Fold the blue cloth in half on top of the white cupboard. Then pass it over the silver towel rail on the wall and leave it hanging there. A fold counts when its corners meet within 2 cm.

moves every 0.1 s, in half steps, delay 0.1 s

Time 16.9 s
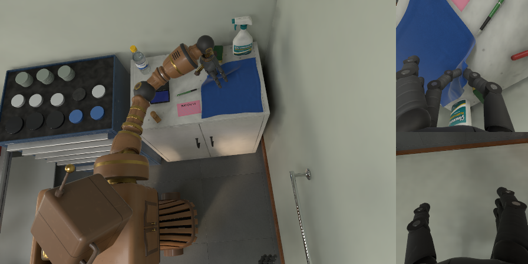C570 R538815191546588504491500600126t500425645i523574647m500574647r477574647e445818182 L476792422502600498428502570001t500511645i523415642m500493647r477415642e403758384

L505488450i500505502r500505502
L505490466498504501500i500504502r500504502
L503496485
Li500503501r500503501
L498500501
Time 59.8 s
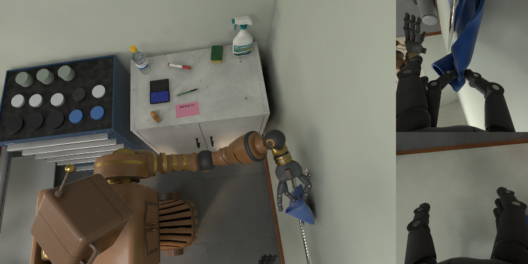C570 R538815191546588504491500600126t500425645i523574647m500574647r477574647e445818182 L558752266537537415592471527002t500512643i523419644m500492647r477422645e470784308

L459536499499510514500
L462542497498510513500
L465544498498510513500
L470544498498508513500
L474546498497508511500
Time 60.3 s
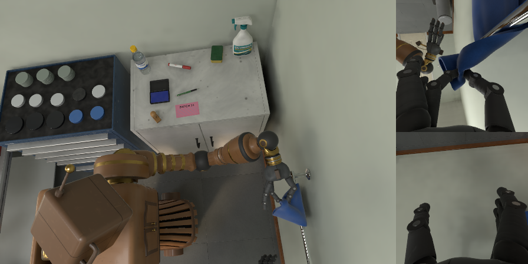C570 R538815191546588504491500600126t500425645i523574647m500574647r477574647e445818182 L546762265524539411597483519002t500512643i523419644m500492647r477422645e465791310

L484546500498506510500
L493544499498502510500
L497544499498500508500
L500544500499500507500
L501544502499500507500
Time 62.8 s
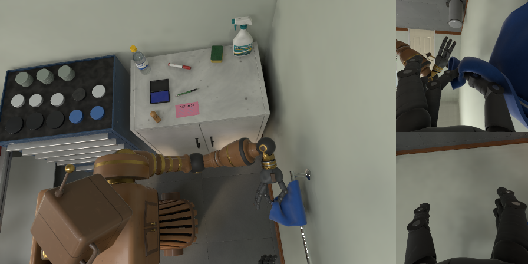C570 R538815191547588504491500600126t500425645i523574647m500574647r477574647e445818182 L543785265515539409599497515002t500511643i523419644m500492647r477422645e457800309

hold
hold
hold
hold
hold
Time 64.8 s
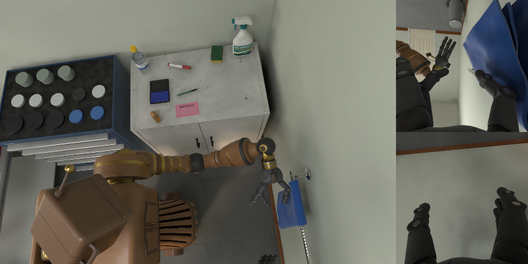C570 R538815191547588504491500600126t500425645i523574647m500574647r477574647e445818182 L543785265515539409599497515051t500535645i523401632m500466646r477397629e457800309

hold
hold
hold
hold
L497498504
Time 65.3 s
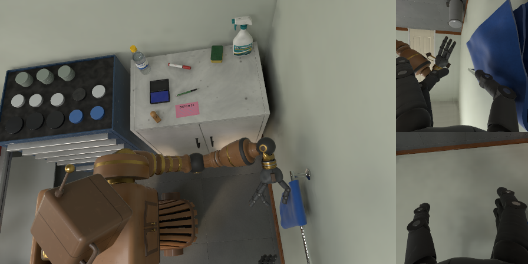C570 R538815191547588504491500600126t500425645i523574647m500574647r477574647e445818182 L543785265515539409599497515051t500535645i523401632m500466646r477397629e457800309

L496496509
L492492520
L488486529
L483482536
L480482540
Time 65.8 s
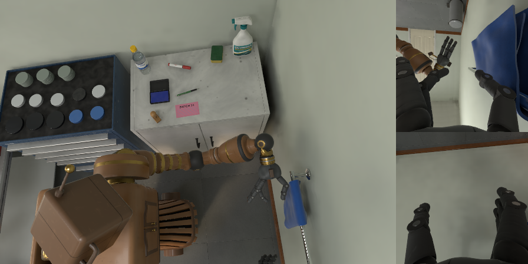C570 R538815191547588504491500600126t500425645i523574647m500574647r477574647e445818182 L541783270515539409599497515051t500535645i523401632m500466646r477397629e457800313

L474480545
L467476549
L458474554
L453474557
L454476554
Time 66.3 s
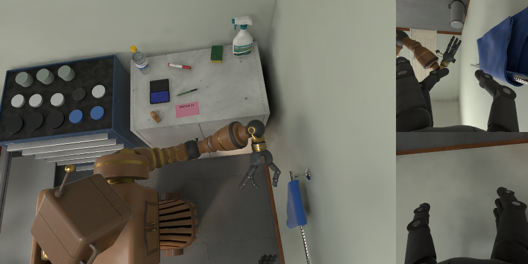C570 R538815191546588504491500600126t500425645i523574647m500574647r477574647e445818182 L532777283516539409599497516051t500535645i523401632m500466646r477397629e452800325

L459478547
L469484535
L480488522
L491494509
R499498498 L496498502
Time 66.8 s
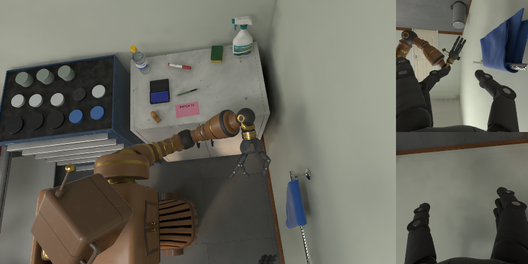C570 R538815191546588504491500600126t500425645i523574647m500574647r477574647e445818182 L523773293515539409599497515051t500535645i523401632m500466646r477397629e444799339

hold
R501500502 L501500502
R502500504
hold
hold
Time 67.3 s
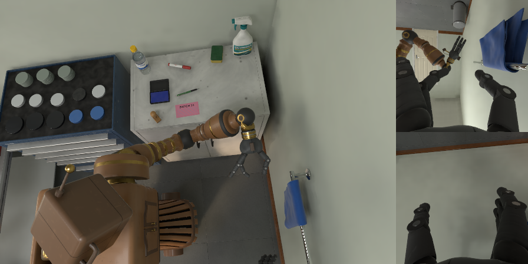C570 R538815191546588504491500600126t500425645i523574647m500574647r477574647e445818183 L523773293515539409599497515051t500535645i523401632m500466646r477397629e444799339

L497498499
hold
R499500498 L499500498
hold
hold
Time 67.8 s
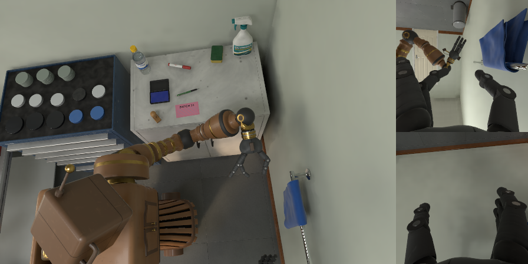C570 R538815191547588504491500600126t500425645i523574647m500574647r477574647e445818182 L523773293515539409599497515051t500535645i523401632m500466646r477397629e444799339

L500498500
hold
hold
hold
hold
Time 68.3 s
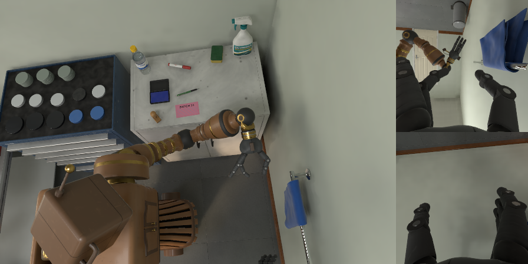C570 R538815191547588504491500600126t500425645i523574647m500574647r477574647e445818182 L523772293515539409599497515051t500535645i523401632m500466646r477397629e444799339

hold
hold
hold
hold
hold
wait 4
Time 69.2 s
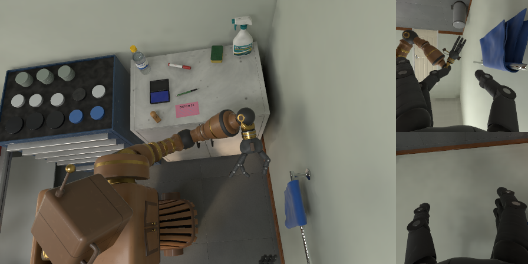C570 R538815191546588504491500600126t500425645i523574647m500574647r477574647e445818182 L523773293515539409599497515051t500535645i523401632m500466646r477397629e444799339

R498498501
R502500499
R501500497
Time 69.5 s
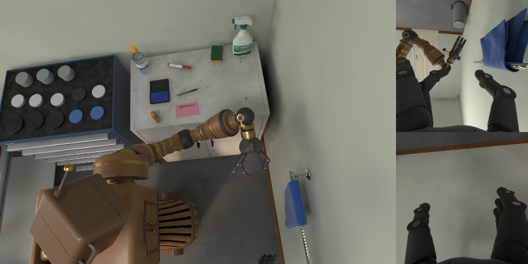C570 R538814191547588504491500600126t500425645i523574647m500574647r477574647e445818183 L523772293515539409599497515051t500535645i523401632m500466646r477397629e444799339

hold
hold
hold
hold
R501500502 L496500502
L496500502
done
